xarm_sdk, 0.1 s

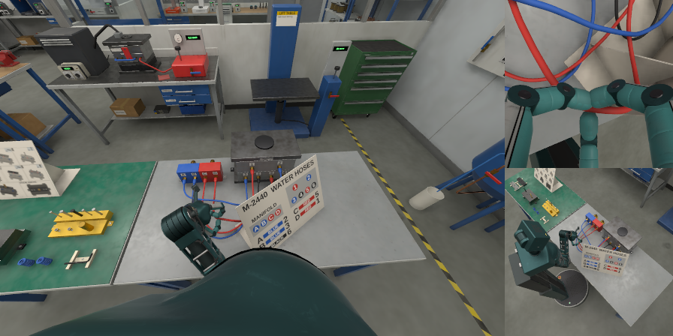R 333 197 180, 41 -41 -81, -30 -90 31, 5, tips 0 -4 138, 7 4 139, -17 10 134. Base. Camera 106 18 800, 61 14 -78, 22 -98 0
arm.set_servo_cartesian([333.2, 197.4, 179.5, 159.4, -29.8, -7.8])
arm.set_gripper_position(27)
arm.move_thumb(0.0, -4.1, 138.1)
arm.move_index(7.1, 4.1, 138.7)
arm.move_middle(-16.9, 9.8, 134.2)
base.move(0.0, 0.0, 0.0)

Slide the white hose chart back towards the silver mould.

arm.set_servo_cartesian([325.4, 195.7, 167.5, 159.2, -29.7, -7.6])
arm.set_gripper_position(0)
arm.move_thumb(0.0, 5.9, 130.3)
arm.move_index(-6.8, -3.8, 127.2)
arm.move_middle(-10.6, 5.6, 130.9)
